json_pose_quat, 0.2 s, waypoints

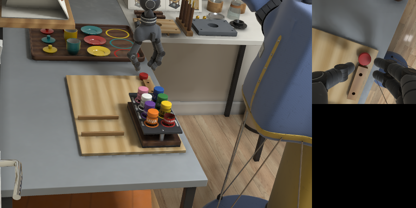R 572 -142 81, -6 -3 -100, -89 -46 6, 40, tips 0 -32 176, 15 31 178, -15 31 178. Base. Camera 728 1701 960, -10 -86 -49, -99 4 13
{"arm": {"position": [0.572, -0.142, 0.081], "rotation": [0.027, 0.853, -0.520, -0.017], "gripper": 0.040, "thumb": [0.000, -0.032, 0.176], "index": [0.015, 0.031, 0.178], "middle": [-0.015, 0.031, 0.178]}, "base": [0.000, 0.000, 0.000]}

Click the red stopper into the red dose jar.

{"arm": {"position": [0.573, -0.150, 0.078], "rotation": [0.029, 0.850, -0.526, -0.015]}}
